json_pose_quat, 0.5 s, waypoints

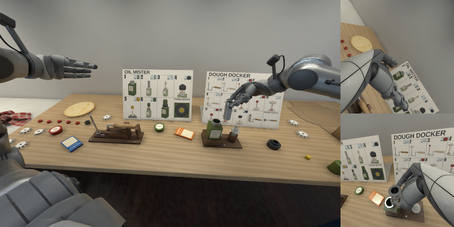R 635 58 215, -41 54 -74, 90 35 -25, 13, tips 15 31 134, 17 71 135, 7 49 68, -11 47 61. L 377 546 357, 91 -32 -25, -24 -92 32, 104, tips 9 10 133, 25 -112 135, 6 -113 135, -11 -113 131. Base. Camera 129 47 488, 69 42 -59, 52 -86 0
{"right": {"position": [0.635, 0.058, 0.215], "rotation": [0.350, -0.560, -0.745, -0.097], "gripper": 0.013, "thumb": [0.015, 0.031, 0.134], "index": [0.017, 0.071, 0.135], "middle": [0.007, 0.049, 0.068], "ring": [-0.011, 0.047, 0.061]}, "left": {"position": [0.377, 0.546, 0.357], "rotation": [0.203, 0.789, -0.002, 0.580], "gripper": 0.104, "thumb": [0.009, 0.010, 0.133], "index": [0.025, -0.112, 0.135], "middle": [0.006, -0.113, 0.135], "ring": [-0.011, -0.113, 0.131]}, "base": [0.000, 0.000, 0.000]}

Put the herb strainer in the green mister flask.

{"right": {"position": [0.619, 0.091, 0.208], "rotation": [0.360, -0.557, -0.740, -0.113], "gripper": 0.000, "thumb": [0.015, 0.038, 0.133], "index": [0.017, 0.064, 0.134]}, "left": {"rotation": [0.203, 0.789, -0.003, 0.580]}}
